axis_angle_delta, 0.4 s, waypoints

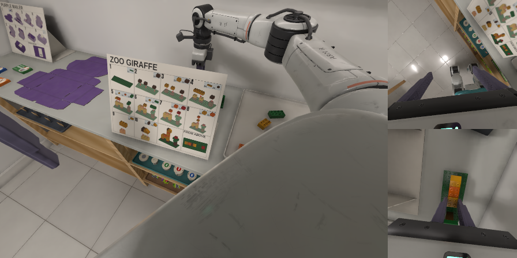R 591 -432 89, 0 1 -100, 62 -79 -1, 30. L 346 139 295, 0 0 -100, 0 -100 0, 128. Base. Head -37 52. Camera 130 -45 498, 49 -37 -78, -60 -80 0

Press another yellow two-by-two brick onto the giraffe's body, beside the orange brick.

right position: 0.0 0.0 -1.5; gripper: 2.0
left position: 0.0 0.0 0.0
head: 0.1 0.0
